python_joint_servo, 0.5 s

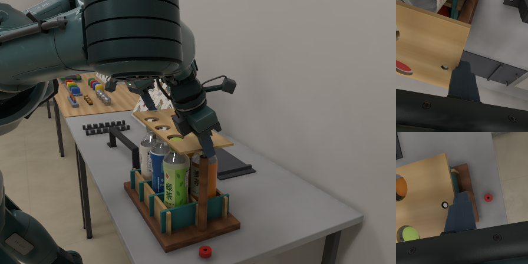R joints 118 61 -124 127 -107 59 72, 442 -224 982, 41 10 -90, 1 -99 -11, 0. L joints 121 38 -127 126 -108 55 -84, 440 127 982, 43 -9 -90, -2 99 -11, 0. Torso joints 404. Base. Camera 107 -806 1262, 44 83 -33, 89 -46 2
right.servo_j([2.058, 1.059, -2.166, 2.224, -1.862, 1.033, 1.252])
right.gripper.move(0.000)
left.servo_j([2.115, 0.657, -2.216, 2.203, -1.881, 0.965, -1.469])
left.gripper.move(0.000)
torso.move(0.404)
base.move(0.000, 0.000, 0.000)

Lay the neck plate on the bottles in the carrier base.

right.servo_j([2.023, 1.054, -2.172, 2.227, -1.905, 1.006, 1.277])
left.servo_j([2.082, 0.645, -2.222, 2.202, -1.930, 0.952, -1.441])
